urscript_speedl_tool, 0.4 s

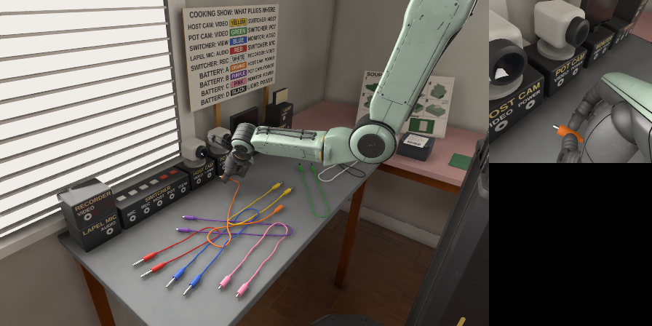R -59 590 941, -38 92 1, 32 12 94, 0, tips 23 43 128, 24 69 131, 8 55 75, -14 52 67. Base. Camera 635, 0 48 88, 100 -1 0

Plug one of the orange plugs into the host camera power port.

speedl(in_tool([0.029, 0.022, 0.063, -0.29, 0.08, 0.68]), a=5)
rq_move(255)
set_thumb([0.000, 0.000, 0.000])
set_index([0.000, 0.000, 0.000])
set_middle([0.000, 0.000, 0.000])
set_ring([0.000, 0.000, 0.000])
set_base([0.000, 0.000, 0.000])
